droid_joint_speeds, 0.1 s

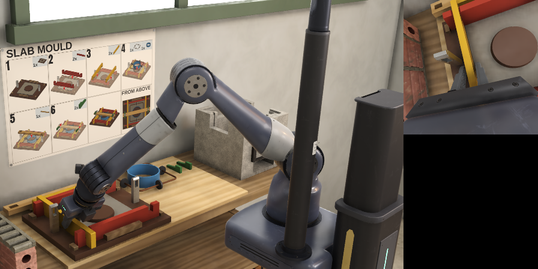R joints -57 59 73 -50 40 -85, 477 442 62, 58 -1 -81, -2 -100 0, 24. Torso joints 460. Base. Camera -774 1233 879, 65 -67 -35, -71 -71 4

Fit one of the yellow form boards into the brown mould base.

[0.00, 0.00, 0.00, 0.00, 0.00, 0.00, 0.72, 0.000, 0.000, 0.000, 0.00]
